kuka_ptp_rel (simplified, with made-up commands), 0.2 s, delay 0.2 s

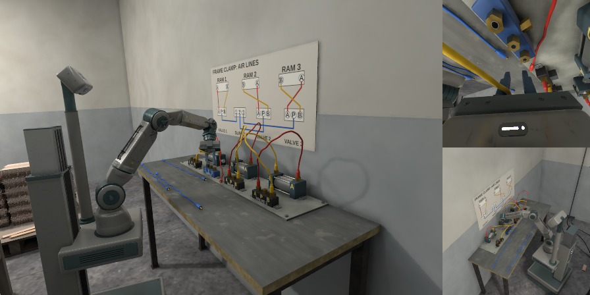R joints -10 32 22 76 -32 99 -40, 545 160 91, -16 -53 -84, 96 -28 -1, 25. Torso joints 289. Base. Camera 222 -1092 429, 29 94 -20, 95 -30 -4

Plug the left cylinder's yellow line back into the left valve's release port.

PTP_REL {A1 -2.22, A2 1.64, A3 -0.05, A4 -2.32, A5 -0.54, A6 1.91, A7 1.41}
GRIP(22.8)
SET_base({forward -0.2, left 0.0, turn_left -0.09})
